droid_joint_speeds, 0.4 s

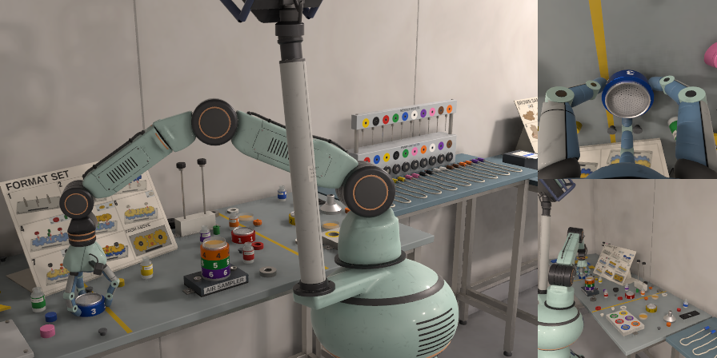R joints -60 54 66 -8 57 5, 292 560 869, -1 0 -100, 50 86 0, 65, tips 0 -40 146, 36 20 146, -36 20 146. Torso joints 269. Base. Camera -1051 988 1539, 79 -55 -27, -58 -81 -2

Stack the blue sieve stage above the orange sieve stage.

[-0.01, -0.13, 0.03, 0.01, 0.10, -0.01, 0.65, 0.000, 0.000, 0.000, 0.000, 0.000, 0.000, 0.000, 0.000, 0.000, 0.000, 0.000, 0.000, 0.000]
